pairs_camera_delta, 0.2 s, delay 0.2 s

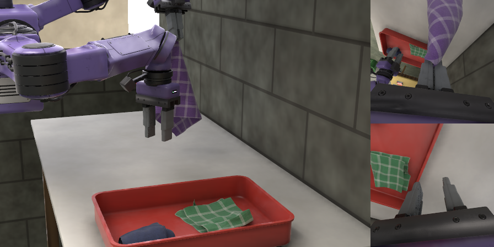R -64 24 1273, 0 96 27, -81 -16 56, 40. L -25 -248 1516, 13 98 -15, 86 -4 50, 6. Base. Camera 550, 1 -96 -27

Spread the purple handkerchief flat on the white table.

R: position x=+0 y=+0 z=+1 | L: position x=+0 y=+0 z=-13 rotation rx=-0.2 ry=+0.0 rz=-0.1 grip=-3
